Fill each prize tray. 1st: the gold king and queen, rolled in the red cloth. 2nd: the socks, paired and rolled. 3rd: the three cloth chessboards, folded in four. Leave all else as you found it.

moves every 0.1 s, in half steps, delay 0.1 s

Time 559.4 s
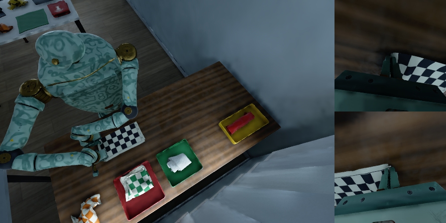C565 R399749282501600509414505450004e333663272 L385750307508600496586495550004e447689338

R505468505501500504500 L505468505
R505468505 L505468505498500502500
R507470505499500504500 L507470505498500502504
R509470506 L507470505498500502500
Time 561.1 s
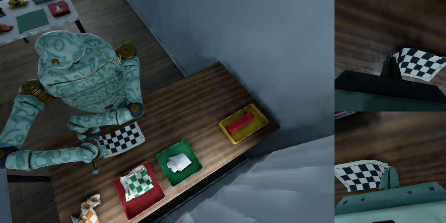C565 R404727285493599509413498450004e341649272 L391729310504599489587502550003e459675335

R514464511499500504500 L512466510497500504500
R517466509499500504500 L514466511
R518470511499500504500 L518468511499500504500e524486502
R518470511497500504500 L518470511499500504500e526490504
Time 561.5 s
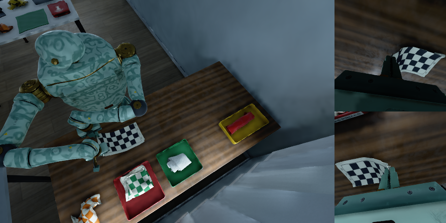C565 R408720287489599508413495450004e345645272 L394721312502599487587505550003e464671336

R518472511 L518474511
R511482508 L511482508498500502500
hold
hold
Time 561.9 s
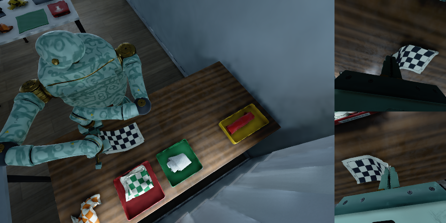C565 R411715289488599507413493450004e348643273 L397717314500599486586507550003e468669336

hold
R500498500
hold
R507500505500500502500 L507502505
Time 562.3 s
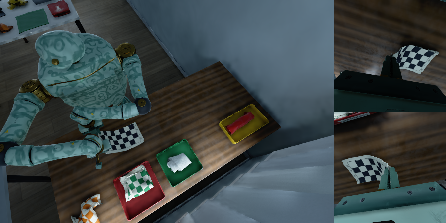C565 R411715289488599507413493450004e348643273 L397717314500599486586507550003e467669336

R520506512499500504500 L520504512501500504500
R530508517499500504500 L532506517503500507500
R533508520497500504500 L535508520505500507500
R531506519497500504500 L533508520505500507500e543522523
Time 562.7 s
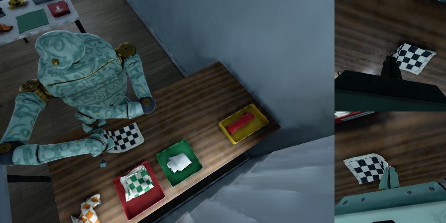C565 R415717291486599507414491451004e353643274 L402718316497599487586509550003e472670338

R531506519 L533508520503500507500e540524525
R534508518499500504500 L533508520503500507500e540520527
R534508518 L533506520503502507500e540518529
R531508519497500504500 L533508520503502507500e537520531
